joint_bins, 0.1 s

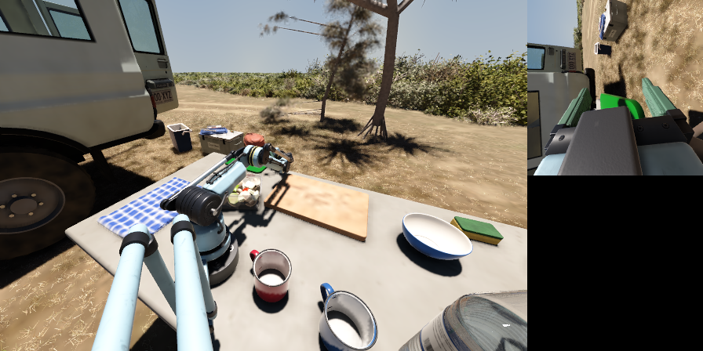R joints -40 84 123 67 60 -8, 403 557 30, -12 94 -33, 38 -26 -88, 94. Camera 31 -356 489, 30 80 -52, 94 -35 0

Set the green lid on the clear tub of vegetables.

128 128 129 128 129 126 255
